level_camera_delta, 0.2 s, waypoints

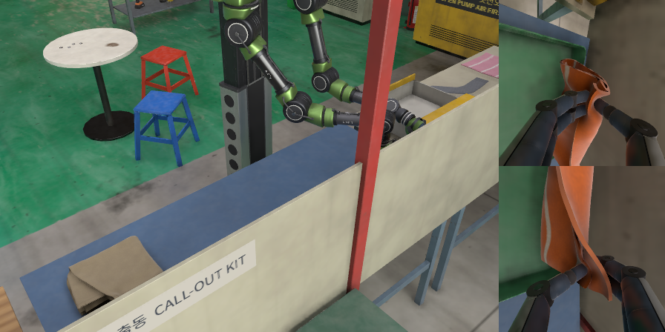R 538 1193 1498, 44 77 -46, 54 -63 -56, 0, tips 0 -1 140, 12 16 145, -12 17 144. L 700 1193 1654, 38 77 -51, 53 -63 -56, 4, tips 0 24 143, 12 3 143, -12 3 144. Base. Camera 1367, -2 60 80, 100 4 0

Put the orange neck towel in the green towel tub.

R494524508505501505500t500521486i500478490m500480492 L496525506506500505496t500471487i500518488m500520487 B500500500
